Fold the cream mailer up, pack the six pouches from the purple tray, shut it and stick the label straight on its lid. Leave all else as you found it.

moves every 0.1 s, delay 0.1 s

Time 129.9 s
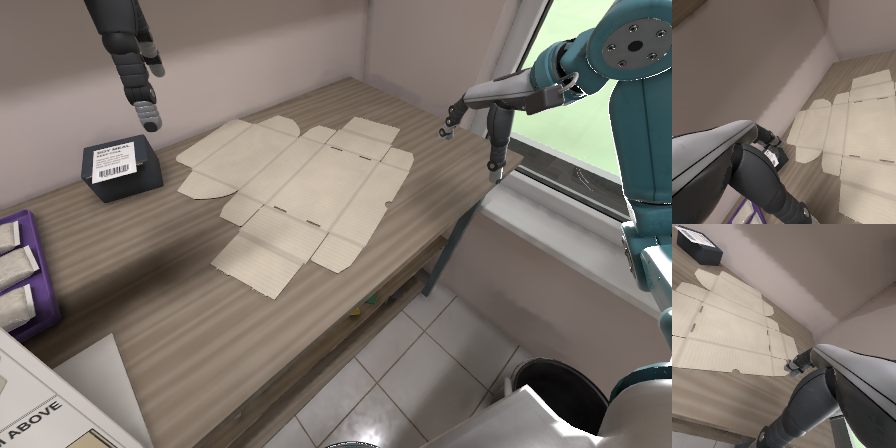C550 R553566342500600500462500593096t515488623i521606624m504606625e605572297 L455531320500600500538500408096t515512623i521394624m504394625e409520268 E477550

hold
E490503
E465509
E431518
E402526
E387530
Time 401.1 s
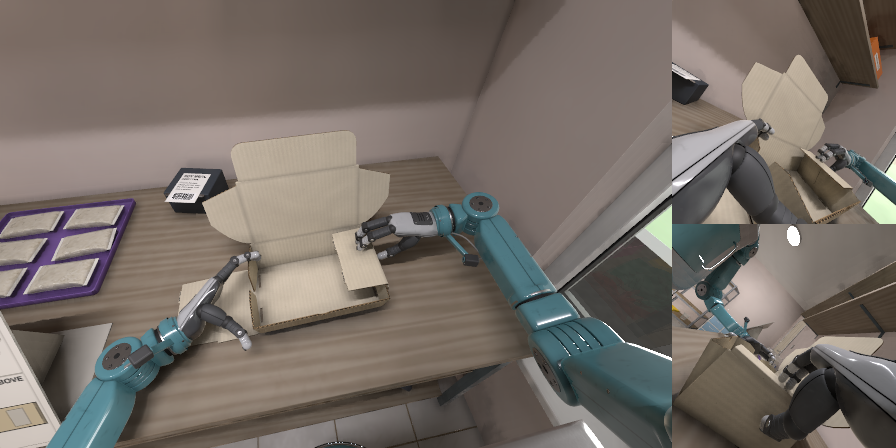C548 R520620340433574495426433494051t515514625i521580626m504579626e582601279 L465620313599513507505518402096t515536606i521370607m505369608e414610216 E489548

hold
Rm500494498 L500501500m498501500
Lm497501500
L501501500499499500500
L504502501499495500500m497500500
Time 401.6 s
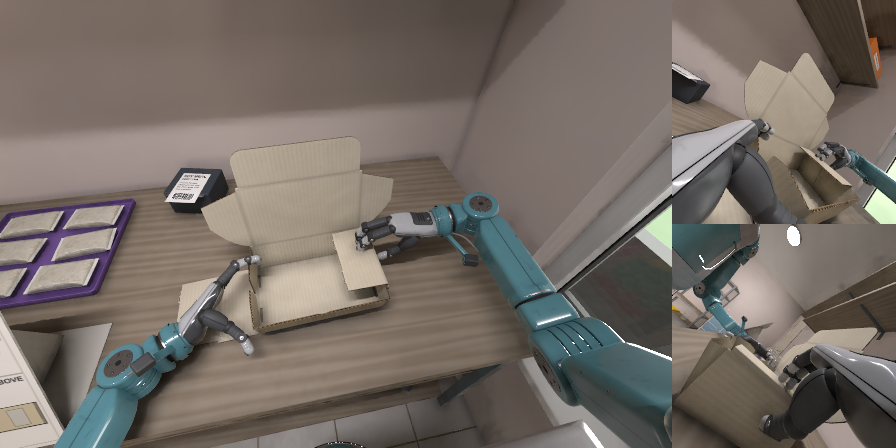C548 R520620340433574495426433494051t515514625i521580626m504579625e582601279 L465621312599512508506518402096t515536606i521370607m506370608e415610214 E489548

Rm501494499 L507503501499491500500m497500500
L508504502499489501500m496500500
L507504502499489501500e509501487
L505504501498493500500e505500491
L502503501498497500500e502500496
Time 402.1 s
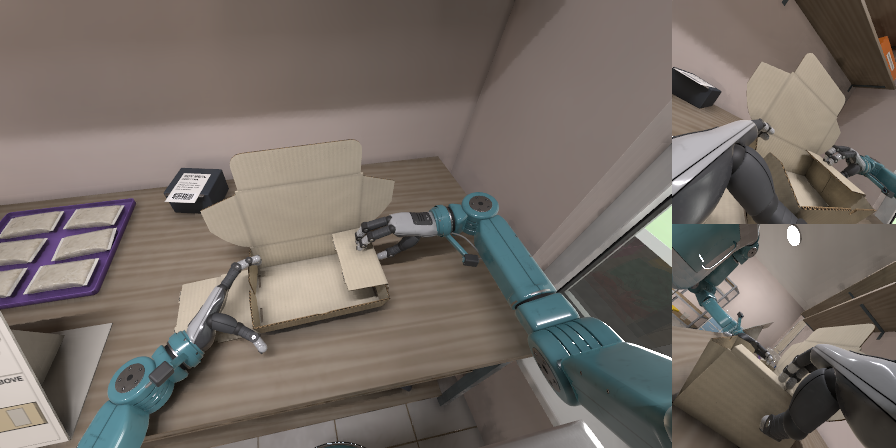C548 R520620340433574495426433495051t515514625i521580626m504579625e582601279 L468622313596514523520519404096t515536606i521370607m506370608e419611209 E489548

L500502501m495500500e500500499
Le499500500
Lm494499500
Lm494499501
R501501500m500495500 L499502501t500497503i500503503m496502503
R501497500 L497502503498500498500t500492507i500508507m498509507
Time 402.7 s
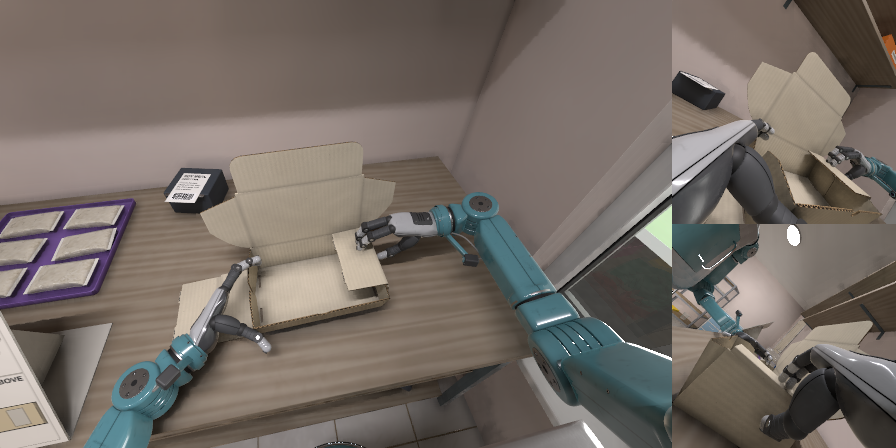C548 R520620340433574495426433495051t515514625i521580626m504579625e582601279 L469622313596515526523519404096t515536606i521370607m505369608e420612208 E489548

R501492500 L495502505t500488510i500512510m499514510
L494501505t501496504m498510507
R500498501m500499500 L495501504499500498500t500500499i500500499m498498498
L495501503m497495495
Rm499501500 L495501503t500495503i500502500m497501500
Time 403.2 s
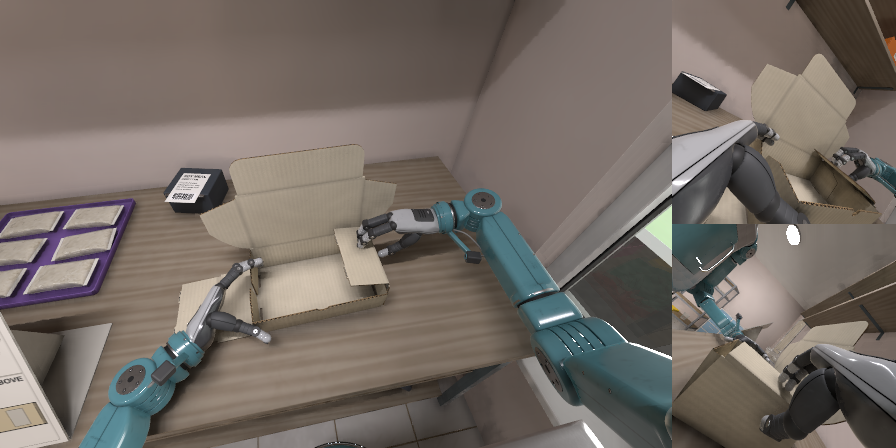C548 R520618340433574495426433495049t515514625i521580626m504576625e583600279 L467622314596513526523519405096t515529613i521381616m507380617e420612209 E489548

L495500503t500493505
Rm499502500 L496500503499500498500t500495504
Rm500502500 Lt500498501i500501501m497501501
Rm500502500
Lt500499500m497501500
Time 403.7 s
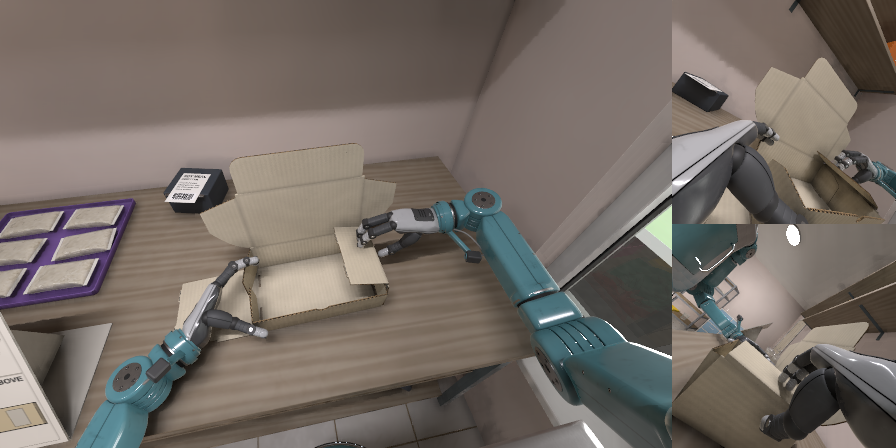C548 R520618340433574495426433495050t515514625i521580626m503578625e583600279 L465622315596512526523519405096t515524616i521383616m507381617e420612210 E489548

Rm500501500 Lt500497501i500502501m497502501
Lt500496502i500504502m497503502
Rm501501500 Lt500495502m497503502
Lt500495503i500504503m497503502
Lt500497501i500502501
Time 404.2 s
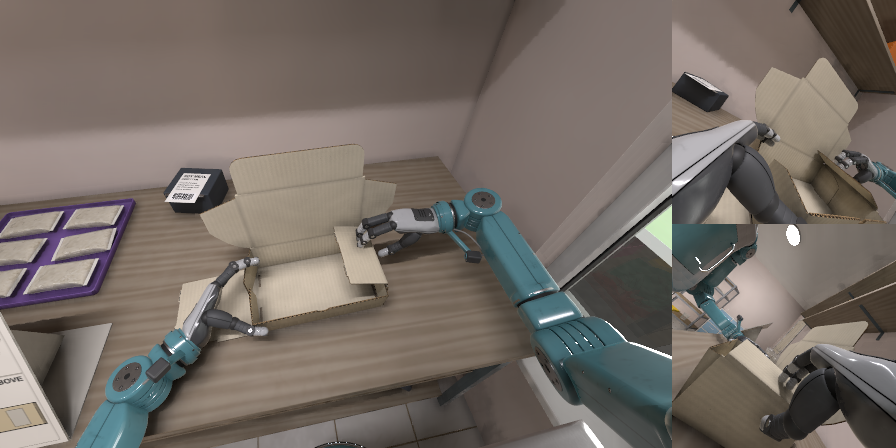C548 R520618340433574495426433495051t515514625i521580626m504579625e583600279 L465621315596512526523519405096t515521617i521386618m507383618e420612210 E489548

Lt500497501i500502501
Rm500500501 Lt501497501i500502501m497503502
L500501501t501497501
L500501502t501496502i500503502m497504502
L501501503t500494503i500504502m497504502
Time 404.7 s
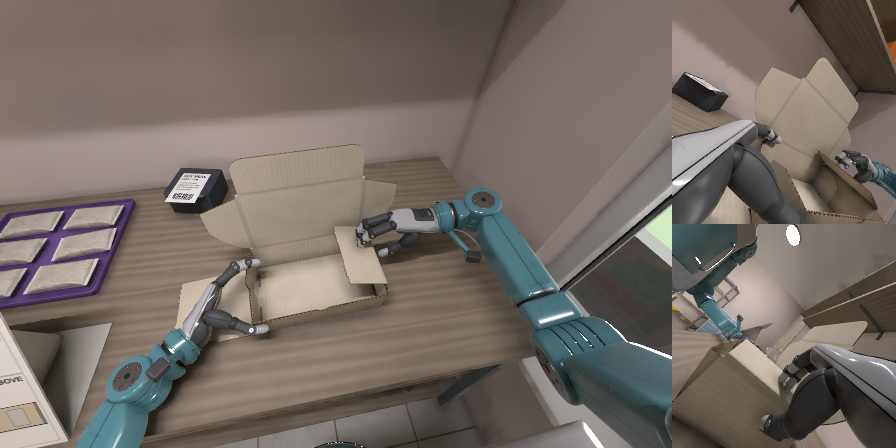C548 R520618340433574495426433495051t515514625i521580626m504580625e583600279 L465621315596512526523519405096t515517619i521389620m507385620e420612210 E489548

L502501503t500493503i500504502m498504502
R500501500 L502501503t500492502i500505502m498505502
Lt501493502i500504502m498505502
Lt501493502i500504502m497505502
Rm499500500 L500501501499501499500t501493502i500504502m497505502
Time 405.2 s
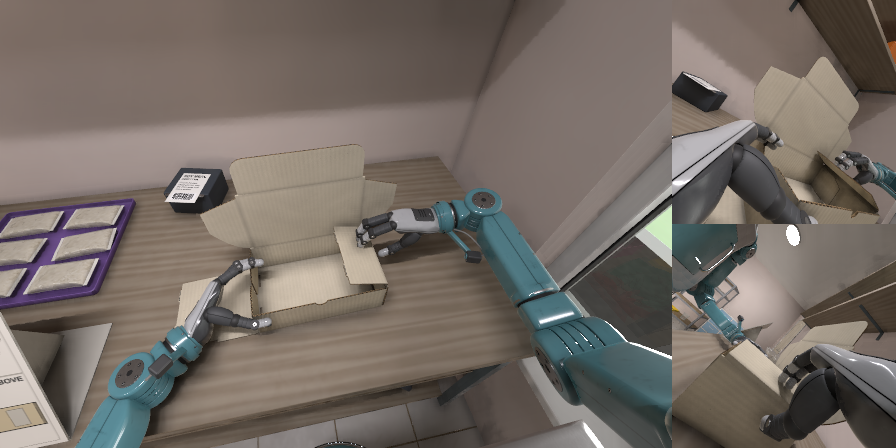C548 R521618340433574495426433495051t515514625i521580626m504580626e583600279 L465621316596512526523519405096t515510622i521395623m507390622e420612211 E489548

Lt500488503i500509503m497509503
Lt500488503i500508503m498509503
Lt500492503i500504502
Lt500497502i500500501
R499503500m501499500 Lt500502500i500496499m497502500
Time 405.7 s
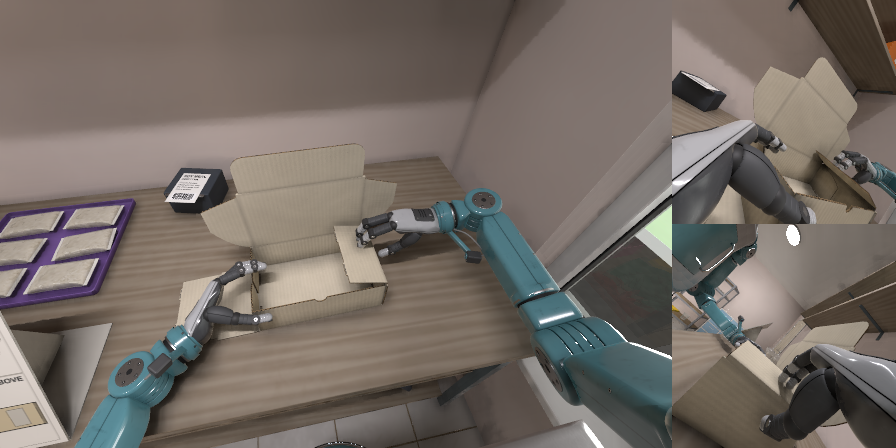C548 R521618340433574495426433495051t515514625i521580626m503580626e583600279 L465621316596512525522519404087t515502625i521404627m507397625e420612211 E489548

R496508500m501499499 Lt500499500i500501499m497506500
R494511499 Lt501499500i500501499m498505500
R493511499 Lt501500500i500498499
R493510499i500499500m500499500 Lt500501500m498502500
R494509499 Lt500502500
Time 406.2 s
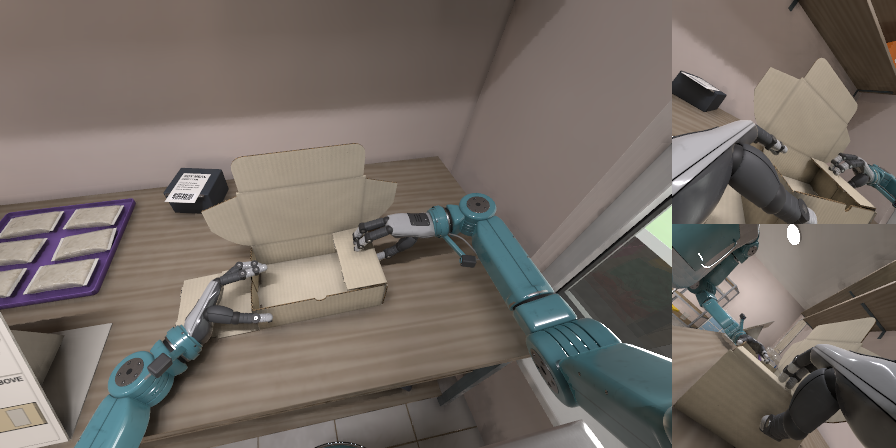C548 R519621340433574495426433495051t515514625i521580626m504580625e581601278 L465621316596512525523519404085t515504625i521407628m506401625e420612211 E489548

R496507499 Li501494498m498500500
Rm500499501
R499502500t500501500
Li500495498
Rt500502500m500498500 Li500495498
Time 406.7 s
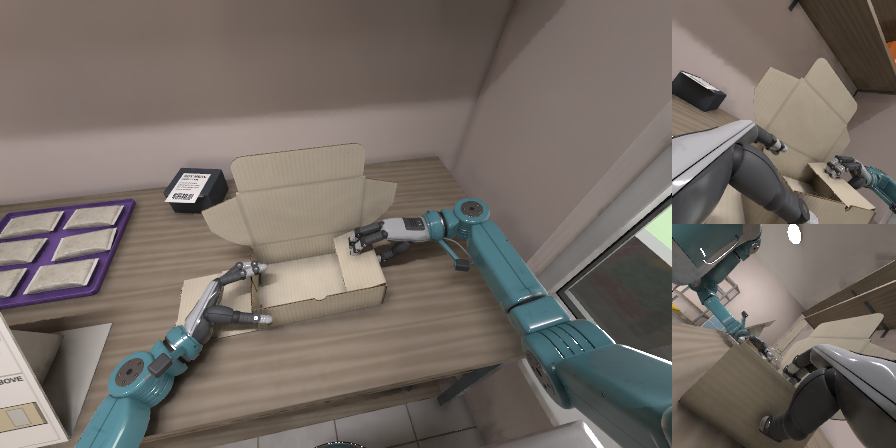C548 R517623340433574495426433495052t515513624i521580626m504580625e580602278 L465621316596512525523519404089t515507625i521406627m506401625e420612211 E489548

R499502500500501497500t501508499i500495499m500497499 Lt501500500
R499504500501501490500
R499506501501500485500e510494504
R499506501501500484500i500496500m500497500
R500507500501500483500t500504500m500496500
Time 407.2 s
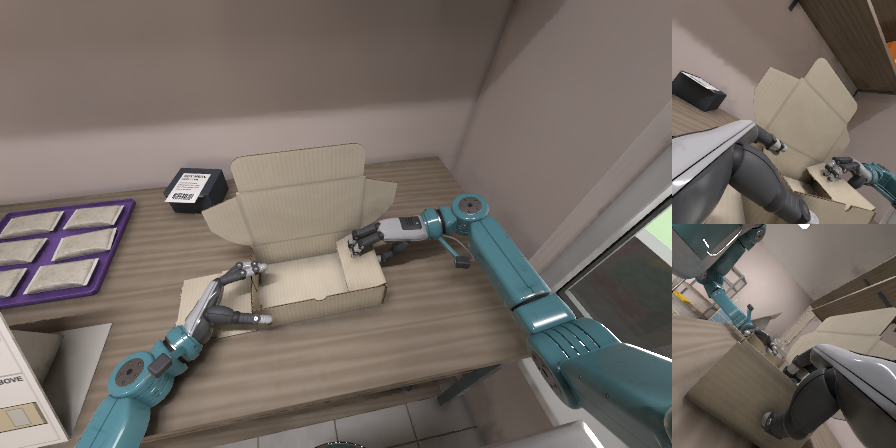C548 R517625340443582496418443495044t515518624i521576625m504578625e582601279 L465621316596512525523519404089t516507625i521405627m506401625e420612211 E489548

R500507500501500482500i500496500m500496500
R501507500502500482500t500504500i500496500
R500506501502500482500t500505500i500495500m500497500
R500505501501500481500t500506499i500495500m500496500 Lt500499500
R500505501501500481500t500507499i500494499m500495500
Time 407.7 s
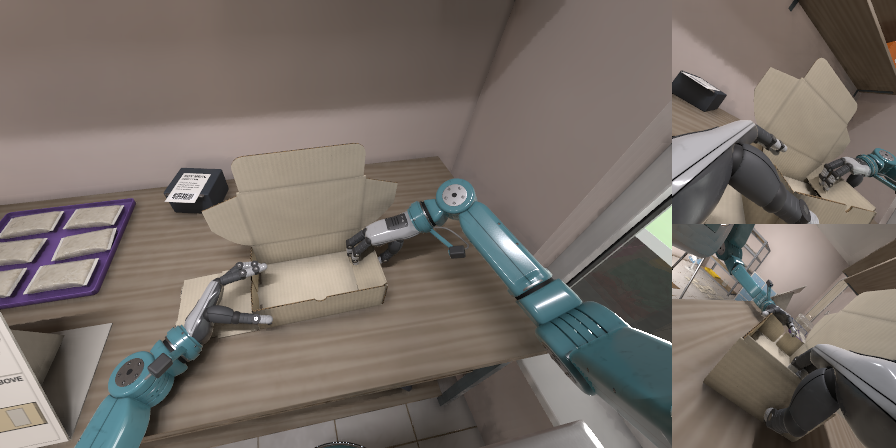C548 R518629340473596498404473493034t515524624i521572625m504574625e585597283 L465621316596512525523519404089t516507624i521405627m506401625e420612211 E489548

R500505500501500483500t501507499i500493499m500495500
R499504500501500487500t501507499i500493499m500495499 Lt500509497i500486495m498489499
R499503500501500492500t501508498i500493499m500495499 Lt500506499i500489497m498492501
Rt501510498i499493499m500495499 Lt500508497i500487495m498488498
Rt501511497i499493498m500495499 Lm497492497
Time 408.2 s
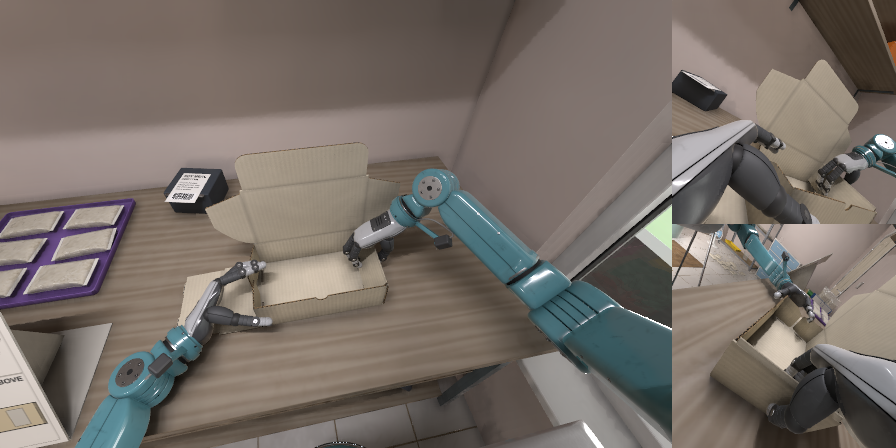C548 R519630340499600500400499493025t516529623i521567625m504570624e583594288 L466621316596511525523518404096t516512623i521398625m506394625e420612211 E489548

R500501499t501512497i500492498m500495499
Rt501513496i500491498m500495499 Lm497496498
Rt501514496i500491498m500495499
Rt501516496i499490498m500494499 Lm498500500
Rt501517495 Lm499501500
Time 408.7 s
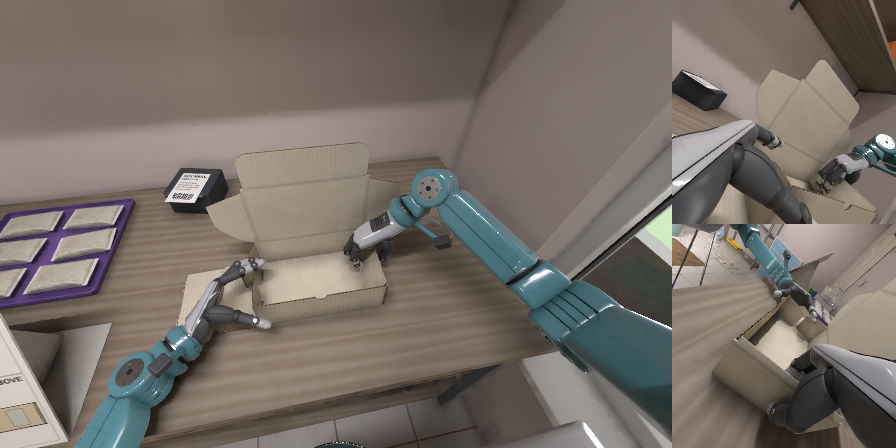C548 R519630340500600500400500493021t516530623i521565625m504568625e583594288 L465621316596511525523518404096t516516621i521394624m504385622e420612211 E489548

Rt501518494i500489497m501493498 L500501500m499502500
Rt501520493i500487496m501492498 Lm499503500
Lm499503501
R499500500t501521493i499486496m500492498
hold
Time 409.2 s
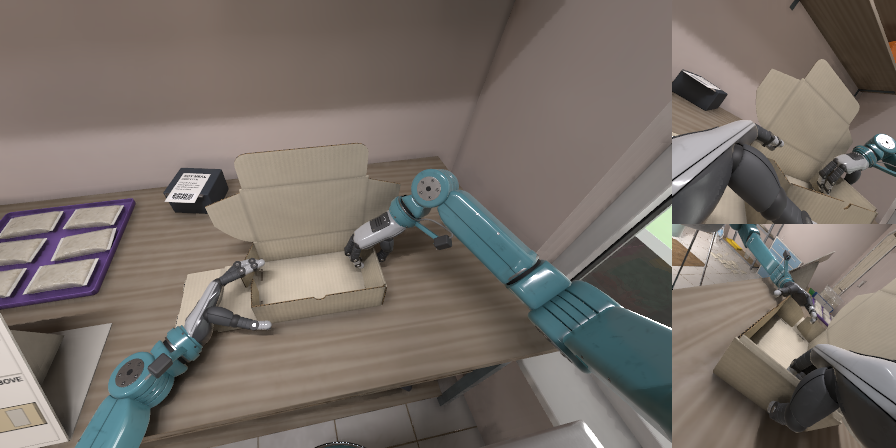C548 R519630339500600500400500493018t516532623i521564625m504566625e583594287 L465621316596511525523518404096t516516621i521394624m503388622e420612211 E489548

Rt501522492i499484495m500491497 Lm501501501
Rt502523491i500483494m500489496 Lm501500500
Rt502523491i500482494 Lm501500500
Rt502524490i499482493m500489496
hold
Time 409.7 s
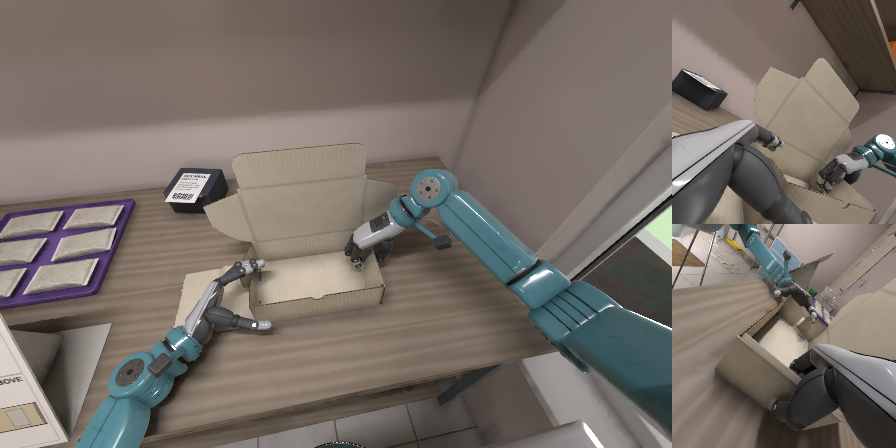C548 R519631339500600500400500493013t516535623i521562625m504565625e583594287 L465621316596511525523517404096t516516621i521394624m504390623e420612211 E489548

Rt502525489i499482492m501489495
hold
Rt503526488i500480492m501488495
hold
Rt503527488i499480492
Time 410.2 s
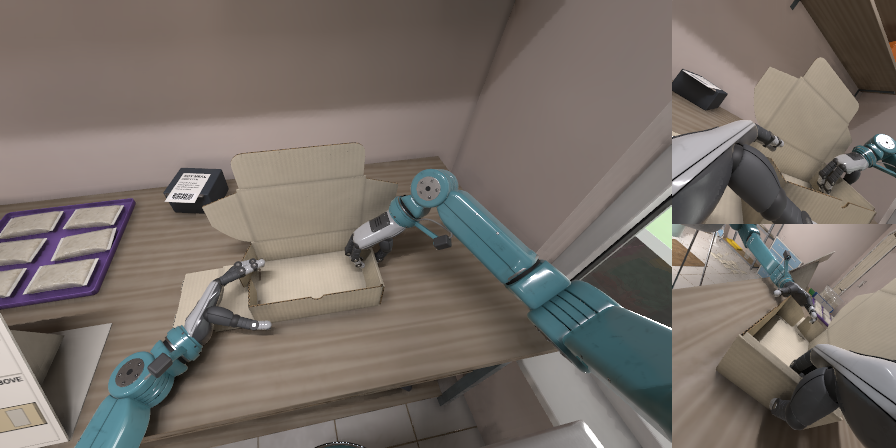C548 R519630339500600500400500493011t515536622i521562625m504564625e583594287 L465621316596511525523518404096t516516621i521394624m504390623e420612211 E489548

hold
Rt503527487i499479491m500488495
Rt503527486i499478490m500487494
hold
hold
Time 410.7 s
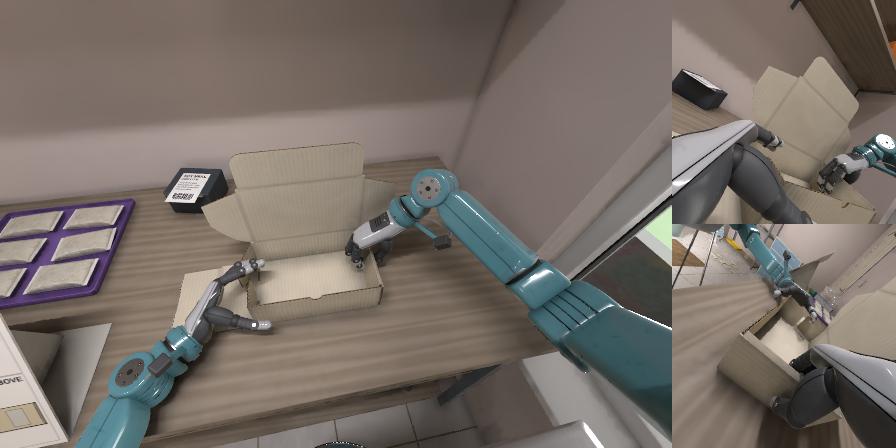C548 R519630340500600500400500493008t516538622i524560625m504563625e583594287 L465621316596511525523518404096t516516621i521394624m504390623e420612211 E489548

hold
hold
L500486496t499495502i500507501m500506502
L500472493500500501500t499489503i500512501m500511502
L500466494499501506500t500489503i500511501m500512502e460484498
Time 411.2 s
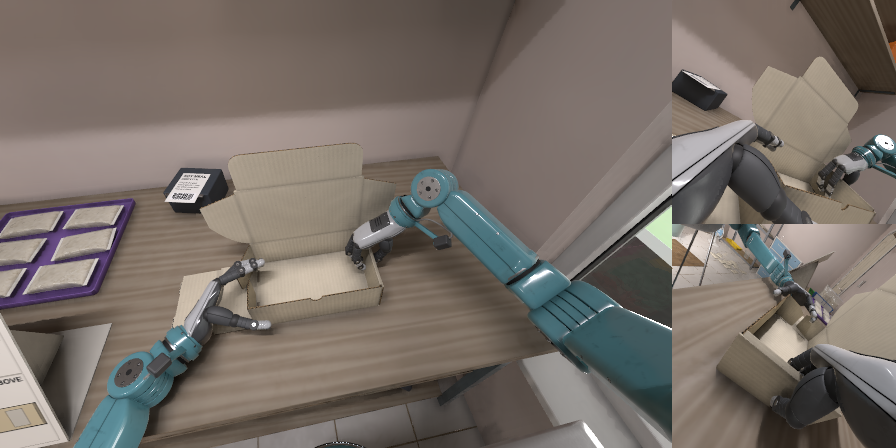C548 R519630339500600500400500493006t517539621i526559624m504562625e583594287 L465619316596511525523518404096t516515621i521396625m504391624e419611210 E489548

L501468497499502511500t500492502i501507499m500510501e445475509
L502477502500503515500t500495501i501508499m500512500
L503486505500504517500t500492500i500510500m500512500
L505491507499504518500t500489500i500511500m500512500
Ri494479490m501487494 L507493507499504518500t500489500i500512500m500512500
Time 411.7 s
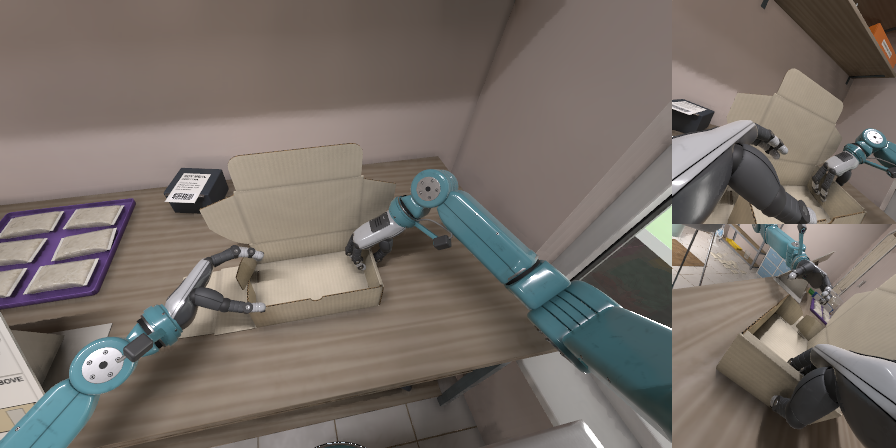C548 R519631340500600500400500493006t517539621i526559624m504562625e583594287 L466607315593529522516521403078t515503625i521412625m504408625e395600216 E489548

L508494506499503519500t500489500i500505500m500512500
L510495505499503519500t500489500i500505500m500505500
L512495504499503519500t500490500m500504500
L514496503499504519500t500498499i500505499
L515497502499504519500t501486498i500512498m500508499
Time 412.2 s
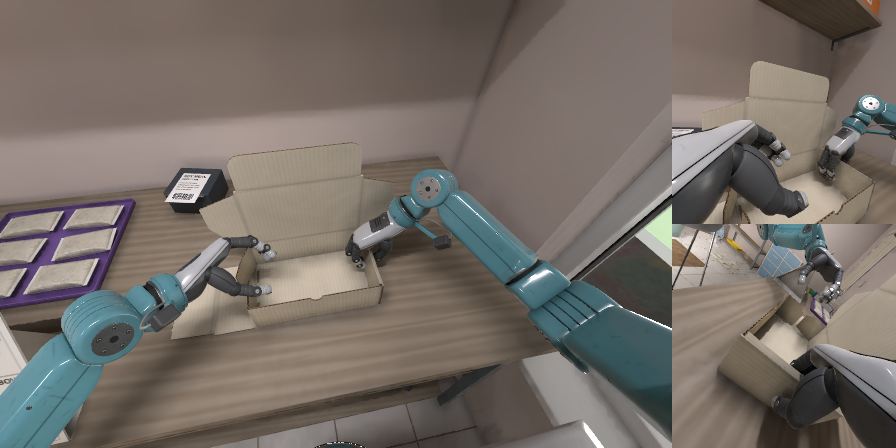C548 R519631340500600500400500493006t515539621i522559624m504562624e583594287 L471604318577562515500522403045t515485625i521425626m504423625e398601227 E489548

L516498501500504519500t500498500i500499500m500501500
L516499500500504519500t500490499i500503500m500503499
L516499499499504519500t499504501i500494501m500497500
L517500499499504518500
Rt505526487 L518501499499504518500
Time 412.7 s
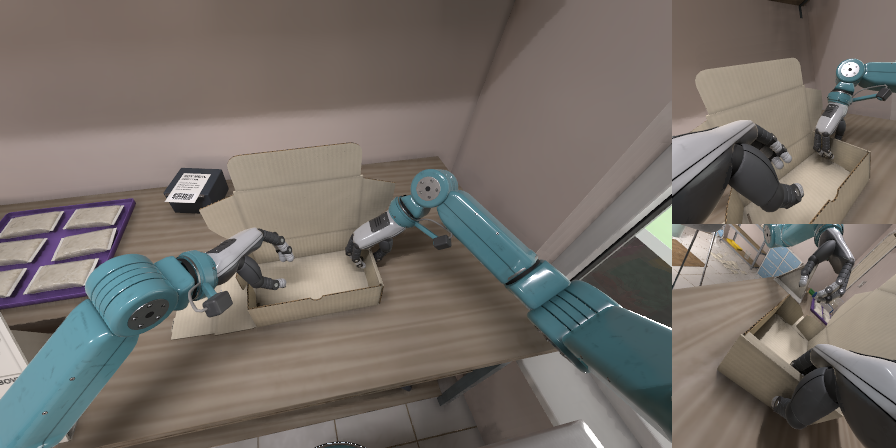C548 R519631340500600500400500493006t515539621i522559624m504561624e583594288 L478604318552585509486519403032t515476624i521430625m504428625e404601243 E489548

L519502500499504519500t500502500i500498500
L520502500499504519500
L522503500499503519500
L526504501499502518500
L537505501499500516500
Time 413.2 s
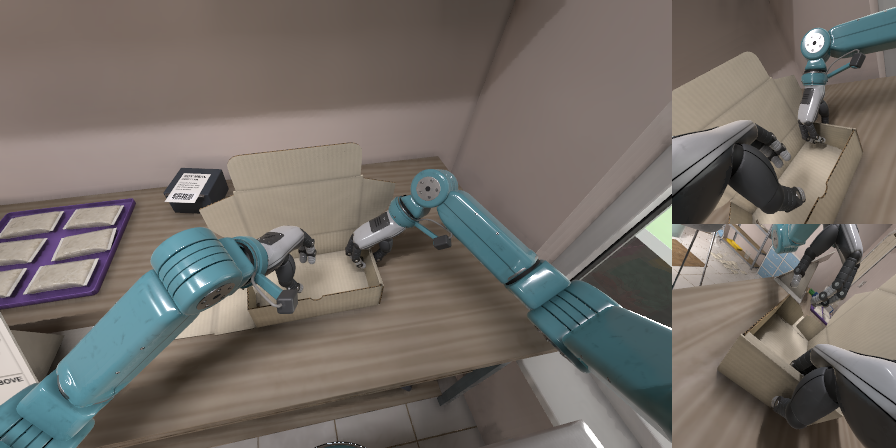C548 R519631340500600500400500493006t515539621i522559624m504561624e583594288 L487606317520598506474511404040t515481624i521426625m504426625e416598260 E489548

L547506500499497512500
L553506499499493507500
L554506499499490503500e550486518
L555505499499489500500e543476522
L550505499500490500500e539473520
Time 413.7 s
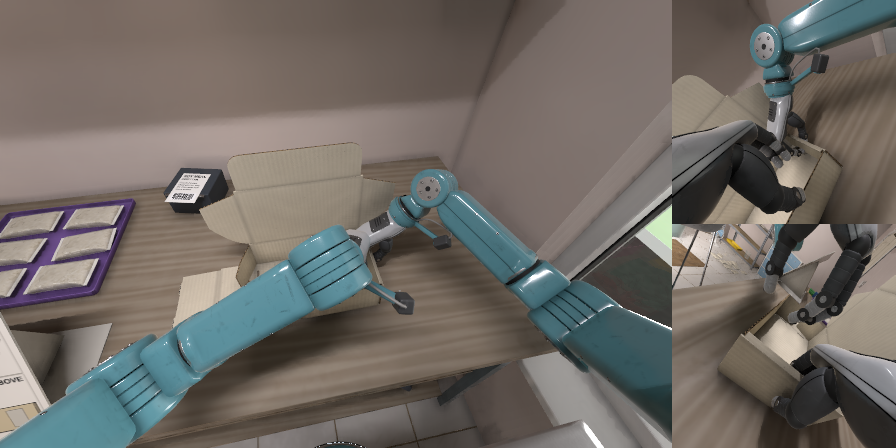C548 R519631340500600500400500493006t515539621i522559624m504561624e583594288 L511609317500600504481504402040t515481624i521425625m504426625e442593272 E489548

L531503499500494499500e525483510
L511501499e508494503
hold
Rt506525487m501488493
hold
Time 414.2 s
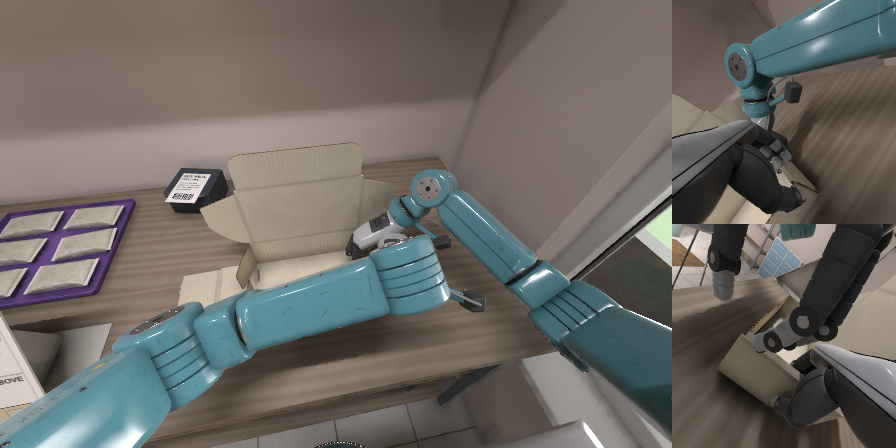C548 R519631340500600500400500493005t515539621i521559624m504561624e583594288 L525611317500600504491504400040t515481624i521425625m504426625e454585277 E489548

hold
L497506503499497500500e498498502
L494512505498494500500e496495505
L495513503e495495505
L497510501499498500500e495497503
